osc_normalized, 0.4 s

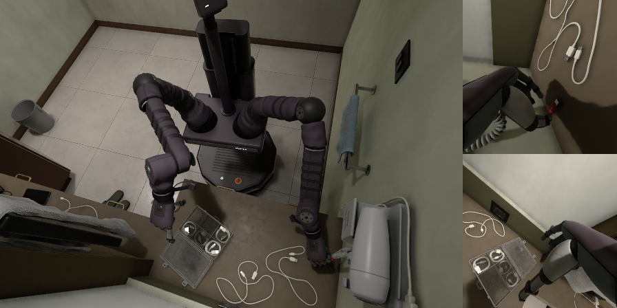R 654 5 324, 0 0 -100, 100 0 0, 82, tips 15 -25 137, 15 109 141, 6 35 80, -9 32 70, -22 32 63. L 648 551 48, 8 59 -80, -99 13 0, 21, tips 15 -16 139, 15 -68 141, 6 -35 80, -9 -32 70, -22 -32 63. Camera 743 311 1176, -39 -18 -90, -20 97 -11

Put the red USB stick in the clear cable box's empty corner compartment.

[0.000, 0.000, 0.000, 0.000, 0.000, 0.000, -0.44, 0.000, 0.000, 0.000, 0.000, 0.000, 0.000, 0.000, 0.000, 0.000, 0.000, 0.000, 0.000, 0.000, 0.000, 0.000, 0.006, 0.036, -0.050, -0.002, 0.001, -0.013, 0.63, 0.000, 0.000, 0.000, 0.000, 0.000, 0.000, 0.000, 0.000, 0.000, 0.000, 0.000, 0.000, 0.000, 0.000, 0.000]
